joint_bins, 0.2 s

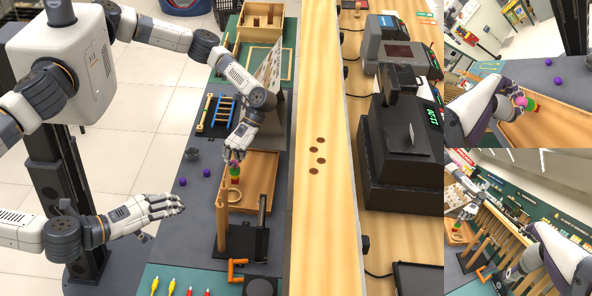R joints 114 120 -121 113 151 -43 -82, 399 -421 1112, 49 42 -77, 59 49 64, 96, tips 15 -12 123, 21 106 124, 4 106 125, -13 107 122, -28 104 102. L joints 65 21 -82 69 109 -76 -92, 515 28 912, 2 -6 -100, 64 77 -4, 15, tips 15 -32 124, 24 -64 125, 6 -62 125, -10 -43 56, -22 -42 51. Torso joints 794. Camera 659 -1074 1887, -13 76 -64, 99 15 -2

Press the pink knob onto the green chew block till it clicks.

128 128 128 128 128 128 128 255 128 128 128 128 128 128 128 128 128 128 128 128 128 128 128 127 127 128 126 128 128 127 0 128 128 128 128 128 128 128 128 128 128 128 128 128 128 128 128
